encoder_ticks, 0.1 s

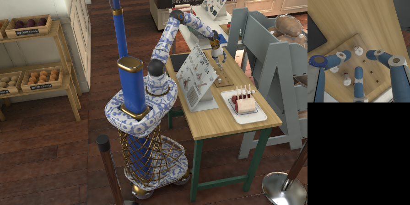R joints -12 45 -36 95 30 31 66, 612 -164 84, 26 -21 -94, -21 -96 16, 34, tips 0 -25 146, 22 13 147, -21 12 147. Torso joints 583. Base. Camera -966 -855 1182, 56 49 -66, 63 -78 -5
1912,2558,1643,3126,2392,2406,2800,34,0,-25,146,22,13,147,-21,12,147,583,0,0,2048

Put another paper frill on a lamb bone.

1904,2567,1638,3121,2388,2405,2808,34,0,-25,146,22,13,147,-22,12,147,583,0,0,2048
